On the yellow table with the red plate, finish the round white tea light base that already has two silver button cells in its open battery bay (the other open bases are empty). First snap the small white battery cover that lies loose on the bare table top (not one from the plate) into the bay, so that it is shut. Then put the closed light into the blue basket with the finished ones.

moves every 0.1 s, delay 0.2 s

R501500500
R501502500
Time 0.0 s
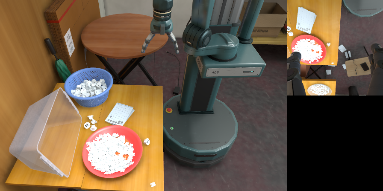C545 R517612424500600500600500503106t500437622i510562623m490562623e559560462

R501508500e500509500
R501517499e500518500
R501523499e500522500
R500526500e500521500
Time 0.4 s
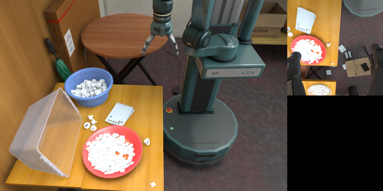C545 R517617424500600500600500503106t500437622i510562623m490562623e559564462

R500523500e500520500
R501519500e500520500
R501519500e500520500
R501518500e500520500
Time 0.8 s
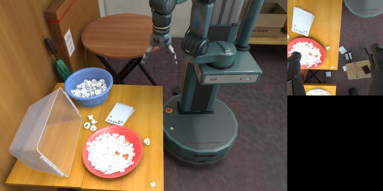C545 R517627424500600500600500503106t500437622i510562623m490562623e559573462

R501511500e500519499
hold
hold
hold
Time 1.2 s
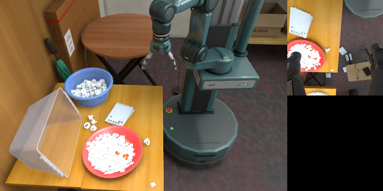C545 R517632424500600500600500503106t500437622i510562623m490562623e560581462

hold
hold
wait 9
R500504494t500506500i500494500m500494500
R499509486500498501500t500512500i500488500m500488500
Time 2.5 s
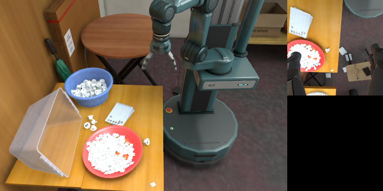C545 R517632424500600500600500503106t500437622i510562623m490562623e560580462

R499516474499496501500
R499522464498496501500t500510499i500490499m500490499
R498525461498495501500t500507499i500490498m500490498
R498525461498495501500t500506500i500489495m500489495
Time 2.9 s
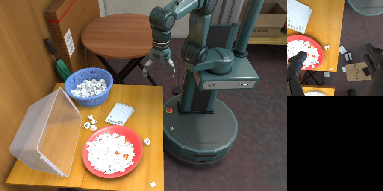C545 R516639413499600499600501508087t500449622i510550623m490550623e556581456

R498525460498495501500t500505500i500488491m500488491
R498525460498495502500t500506497i500487487m500487487
R498525461498495502500t500507494i500489490m500489490
R497524461498495502500t500508491i500489494m500489494
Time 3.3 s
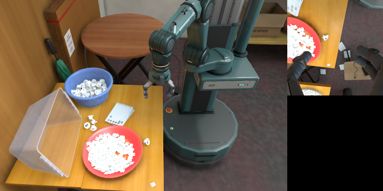C545 R515651395498600497599502516064t500456622i510534615m490534615e551583442

R497524461498495502500t500511488i500491498m500491498
R498525461498495502500t500511491i500494499m500494499
R498525461498495501500t500509495i500496500m500496500
R498524461498495501500t500506498
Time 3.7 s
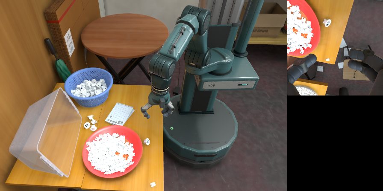C545 R514662378496600494597505523041t500468610i510523609m490523609e546589427

R498524461498495502500t500505500
R498524461498495502500t500506500
R497524461498495502500t500504500
R498524461498495502500
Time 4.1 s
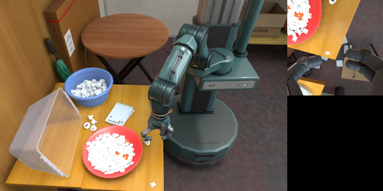C545 R513673360495600492595507531032t500475608i510522609m490522609e543599412

R498525462498495502500
R497525464498495502500
R496526471498496502500
R496526480
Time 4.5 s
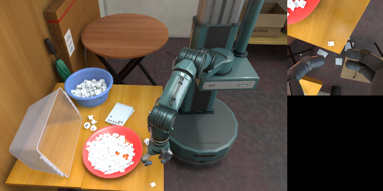C545 R512685342494599490592509538029t500478608i510521609m490521609e542615398

R497519489499499501500
R498512495
R499505498
hold
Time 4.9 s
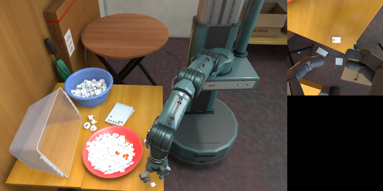C545 R511694336493599489591511540029t500478608i510521609m490521609e542626392

R501499501
hold
hold
hold
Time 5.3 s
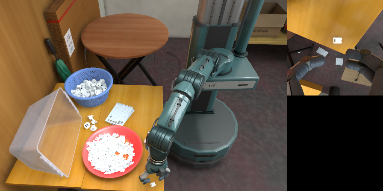C545 R511695336493599489591511540029t500478608i510521609m490521609e542627392

hold
hold
R500498501
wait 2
R501499501
hold
R501501501
R501506502
R500511503501500500500
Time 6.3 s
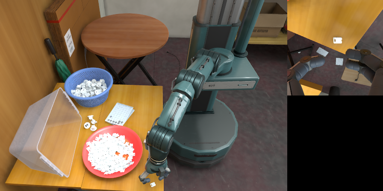C545 R511695336493599489591511540029t500478608i510521609m490521609e542627392

R499516503502500499500
R500518503
R501517503501500499500
R500514503
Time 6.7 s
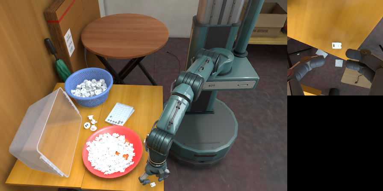C545 R510701337494599491591509540029t500478608i510521609m490521609e542631391

R500512502
R500508501
R501504500
R501502500
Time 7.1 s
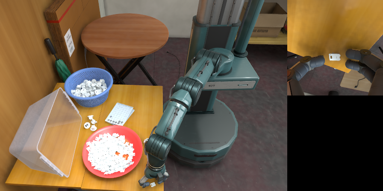C545 R510707338495599491591508540029t500478608i510521609m490521609e541635391

hold
hold
hold
Rt500507500i500492501m500492500
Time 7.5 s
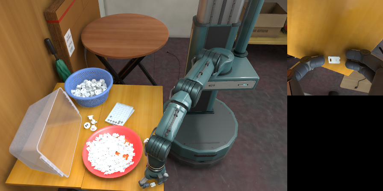C545 R510708338495599491591508540029t500478608i510521608m490521609e541636391

Rt500511500i500490501m500489500
Rt500508500i500493501m500492500
R500501501t500500499i500500501m500499499
Rt500500498i500500499m500499499
hold
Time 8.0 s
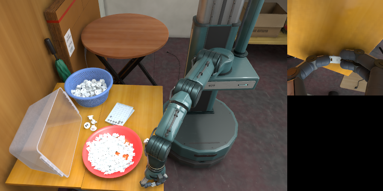C545 R511708337495599491591508540013t500485608i510513608m490513609e541636391

Rt500502499i500499500m500498499
Rm500498500
Rt500502500
Ri500499501m500498500
